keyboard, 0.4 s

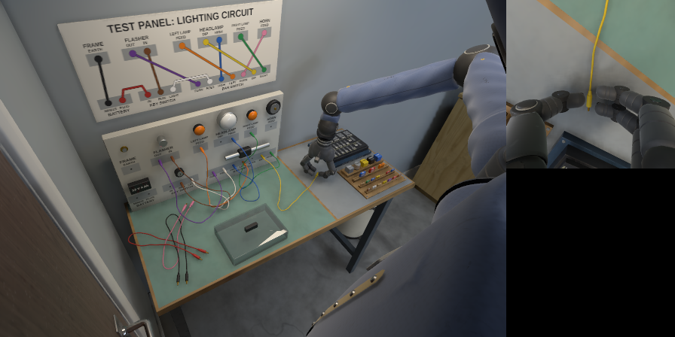R 311 893 942, 0 100 0, -87 0 50, 15, tips 0 -20 158, 15 18 160, -15 18 160. Base. Camera 912, 2 68 74, 100 -3 0

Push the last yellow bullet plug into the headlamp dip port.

> f18 s1
